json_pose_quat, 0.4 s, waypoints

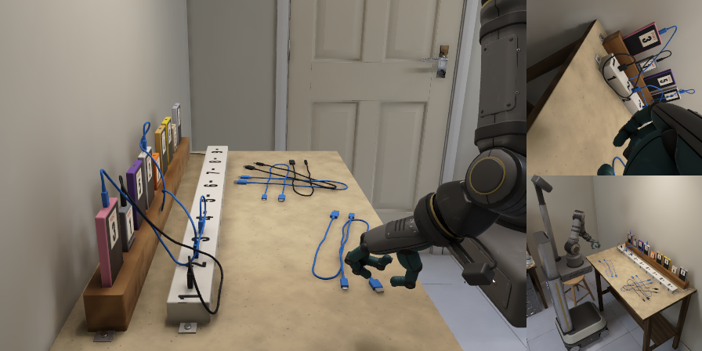R 342 148 899, -5 -34 -94, 92 -37 9, 14, tips 14 21 90, 14 58 91, 5 37 63. Base. Camera 522 713 1243, -4 -94 -33, -100 4 1
{"arm": {"position": [0.342, 0.148, 0.899], "rotation": [0.130, 0.821, 0.544, -0.115], "gripper": 0.014, "thumb": [0.014, 0.021, 0.090], "index": [0.014, 0.058, 0.091], "middle": [0.005, 0.037, 0.063]}, "base": [0.000, 0.000, 0.000]}

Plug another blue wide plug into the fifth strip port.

{"arm": {"position": [0.337, 0.151, 0.881], "rotation": [0.118, 0.811, 0.556, -0.136], "thumb": [0.014, 0.021, 0.091], "index": [0.015, 0.057, 0.092]}, "base": [0.000, 0.001, 0.001]}
